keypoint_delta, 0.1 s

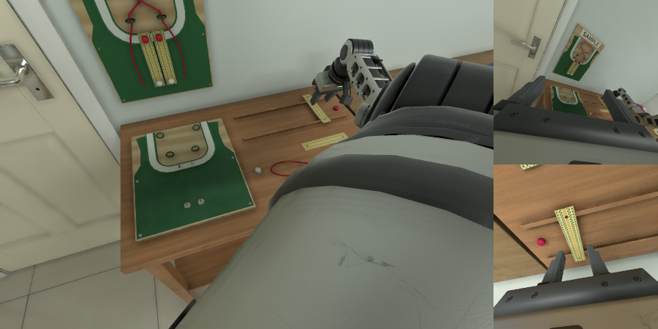R 241 486 650, -12 92 37, -95 0 -31, 41. L -339 195 74, 9 7 99, 94 -32 -6, 110. Base. Head -52 52. Camera 1342, 0 79 62, 100 0 0

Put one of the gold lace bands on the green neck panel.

R500508500501499500501500500 L500500500 B500500500 E501500
